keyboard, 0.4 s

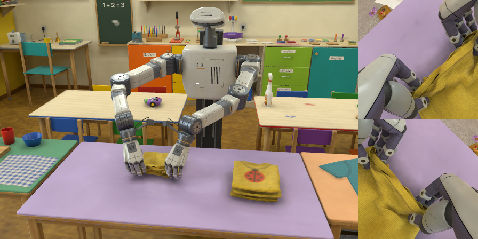R -162 732 1276, 16 96 22, 21 18 -96, 4, tips 16 33 125, 24 52 126, 4 52 126, -13 49 123, -28 49 109. L -41 731 1250, -11 97 23, 46 -16 87, 3, tips 16 -29 124, 20 -46 124, 8 -47 125, -13 -47 122, -28 -49 109. Camera 752, 0 37 93, 100 1 0

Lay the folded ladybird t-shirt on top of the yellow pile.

R> a1 r21 w4 k1 x4 L> d1 r22 w4 k1 j1 x3
